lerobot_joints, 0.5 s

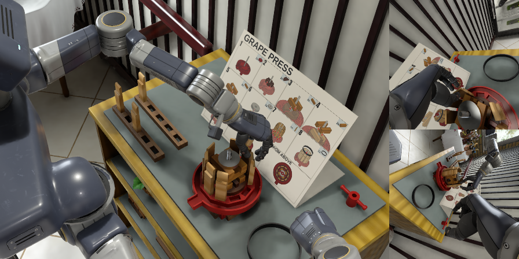R joints 87 84 -72 73 124 -86 -116, 466 -459 238, 57 1 -82, -3 100 0, 29, tips 15 16 125, 15 77 125, 6 43 74, -10 41 66, -21 39 60. L joints -3 90 -90 71 66 -56 41, 535 -177 179, 4 -6 -100, -76 65 -7, 10, tips 13 -32 124, 22 -57 125, 2 -56 125, -10 -43 56, -22 -42 51. Torso joints 605. Base. Camera -27 -725 1143, 38 55 -75, 82 -57 0
{"right_j1.pos": 86.8, "right_j2.pos": 83.6, "right_j3.pos": -71.8, "right_j4.pos": 72.6, "right_j5.pos": 123.8, "right_j6.pos": -86.1, "right_j7.pos": -115.6, "right_grip.pos": 30, "right_thumb_x.pos": 15.0, "right_thumb_y.pos": 16.5, "right_thumb_z.pos": 124.6, "right_index_x.pos": 15.2, "right_index_y.pos": 77.0, "right_index_z.pos": 125.4, "right_middle_x.pos": 6.4, "right_middle_y.pos": 43.4, "right_middle_z.pos": 74.0, "right_ring_x.pos": -9.9, "right_ring_y.pos": 40.7, "right_ring_z.pos": 65.6, "right_little_x.pos": -21.3, "right_little_y.pos": 38.5, "right_little_z.pos": 59.8, "left_j1.pos": -2.7, "left_j2.pos": 90.3, "left_j3.pos": -89.6, "left_j4.pos": 70.6, "left_j5.pos": 65.8, "left_j6.pos": -56.4, "left_j7.pos": 40.6, "left_grip.pos": 10, "left_thumb_x.pos": 13.1, "left_thumb_y.pos": -31.6, "left_thumb_z.pos": 123.9, "left_index_x.pos": 22.1, "left_index_y.pos": -57.1, "left_index_z.pos": 125.3, "left_middle_x.pos": 1.9, "left_middle_y.pos": -55.8, "left_middle_z.pos": 125.5, "left_ring_x.pos": -10.1, "left_ring_y.pos": -43.4, "left_ring_z.pos": 55.8, "left_little_x.pos": -22.2, "left_little_y.pos": -41.9, "left_little_z.pos": 51.0, "t1.pos": 604.5, "forward.pos": 0.0, "left.pos": 0.0, "turn_left.pos": 0.0}

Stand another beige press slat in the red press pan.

{"right_j1.pos": 86.7, "right_j2.pos": 84.2, "right_j3.pos": -71.5, "right_j4.pos": 72.5, "right_j5.pos": 124.1, "right_j6.pos": -86.4, "right_j7.pos": -115.2, "right_grip.pos": 30, "right_thumb_x.pos": 14.9, "right_thumb_y.pos": 16.5, "right_thumb_z.pos": 124.7, "right_index_x.pos": 15.2, "right_index_y.pos": 76.4, "right_index_z.pos": 125.4, "right_middle_x.pos": 6.4, "right_middle_y.pos": 43.7, "right_middle_z.pos": 73.5, "right_ring_x.pos": -10.0, "right_ring_y.pos": 40.7, "right_ring_z.pos": 64.7, "right_little_x.pos": -21.1, "right_little_y.pos": 38.4, "right_little_z.pos": 59.8, "left_j1.pos": 9.8, "left_j2.pos": 94.7, "left_j3.pos": -89.3, "left_j4.pos": 83.6, "left_j5.pos": 67.4, "left_j6.pos": -60.2, "left_j7.pos": 46.5, "left_grip.pos": 36, "left_thumb_x.pos": 14.2, "left_thumb_y.pos": -22.4, "left_thumb_z.pos": 123.9, "left_index_x.pos": 23.1, "left_index_y.pos": -71.2, "left_index_z.pos": 125.2, "left_middle_x.pos": 5.5, "left_middle_y.pos": -71.3, "left_middle_z.pos": 125.4, "left_ring_x.pos": -9.9, "left_ring_y.pos": -40.1, "left_ring_z.pos": 64.0, "left_little_x.pos": -21.0, "left_little_y.pos": -38.4, "left_little_z.pos": 56.7, "t1.pos": 599.9, "forward.pos": -0.2, "left.pos": 0.1, "turn_left.pos": 0.0}
